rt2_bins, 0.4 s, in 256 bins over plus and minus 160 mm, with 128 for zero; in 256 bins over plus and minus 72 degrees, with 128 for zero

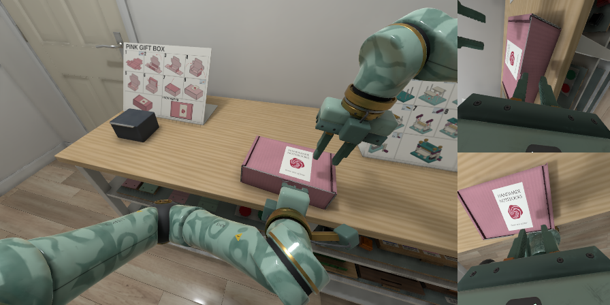R 561 -85 147, 4 8 -100, -4 -100 -8, 30. L 491 -27 60, 87 -4 -49, -50 -1 -87, 24. Base. Head 20 42. Camera 225 28 408, 70 25 -67, 34 -94 0

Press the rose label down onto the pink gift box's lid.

0 128 128 128 128 128 128 185 126 128 128 128 128 128 200 128 128 128 128 128
